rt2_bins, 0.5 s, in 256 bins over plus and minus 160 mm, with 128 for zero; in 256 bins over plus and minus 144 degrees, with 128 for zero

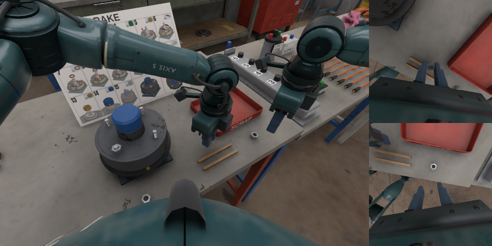R 413 -231 108, -1 0 -100, 81 -58 0, 34. L 408 -68 45, 0 0 -100, 79 -61 0, 18. Base. Camera 108 0 450, 66 0 -75, 0 -100 0

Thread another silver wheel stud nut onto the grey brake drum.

0 152 139 86 128 128 152 176 129 188 207 128 128 135 224 128 128 128
